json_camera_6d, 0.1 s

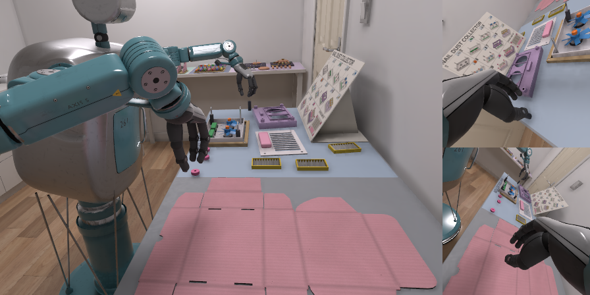R -59 25 601, 6 92 39, 44 -38 81, 26, tips 15 26 124, 24 67 126, 6 67 125. L 116 -253 1431, 5 93 37, -76 -20 61, 29, tips 15 -25 125, 24 -69 125, 7 -69 125. Base. Camera 418, -6 -92 -39
{"right": {"position": [-0.059, 0.025, 0.601], "rotation": [-0.895, -0.126, 0.429, 0.443, -0.376, 0.814], "gripper": 0.026, "thumb": [0.015, 0.026, 0.124], "index": [0.024, 0.067, 0.126], "middle": [0.006, 0.067, 0.125]}, "left": {"position": [0.116, -0.253, 1.431], "rotation": [-0.644, 0.317, -0.697, -0.764, -0.202, 0.613], "gripper": 0.029, "thumb": [0.015, -0.025, 0.125], "index": [0.024, -0.069, 0.125], "middle": [0.007, -0.069, 0.125]}, "base": [0.000, 0.000, 0.000]}

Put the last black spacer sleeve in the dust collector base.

{"right": {"position": [-0.059, 0.025, 0.601], "rotation": [-0.895, -0.126, 0.428, 0.443, -0.376, 0.814], "gripper": 0.026, "thumb": [0.015, 0.026, 0.124], "index": [0.024, 0.068, 0.126], "middle": [0.006, 0.067, 0.125]}, "left": {"position": [0.132, -0.250, 1.451], "rotation": [-0.592, 0.348, -0.727, -0.804, -0.181, 0.567], "gripper": 0.029, "thumb": [0.016, -0.024, 0.125], "index": [0.024, -0.068, 0.126], "middle": [0.007, -0.069, 0.125]}, "base": [0.000, 0.000, 0.000]}
